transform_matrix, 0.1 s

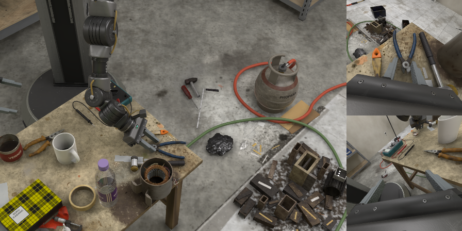R 397 -113 75, -9 91 -41, 98 2 -18, 110. L 563 424 15, 20 73 -65, 97 -26 0, 35. Camera 1530 436 1398, -63 4 -78, 1 100 4
right matrix: 0.154 0.984 -0.090 0.397 0.417 0.018 0.909 -0.113 0.896 -0.177 -0.408 0.075; gripper: 0.110
left matrix: 0.171 0.965 0.198 0.563 0.631 -0.261 0.730 0.424 0.757 0.000 -0.654 0.015; gripper: 0.035

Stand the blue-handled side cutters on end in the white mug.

right matrix: 0.154 0.984 -0.090 0.398 0.418 0.017 0.908 -0.113 0.895 -0.178 -0.408 0.075
left matrix: 0.171 0.965 0.197 0.562 0.632 -0.262 0.729 0.425 0.756 0.000 -0.655 0.013; gripper: 0.002
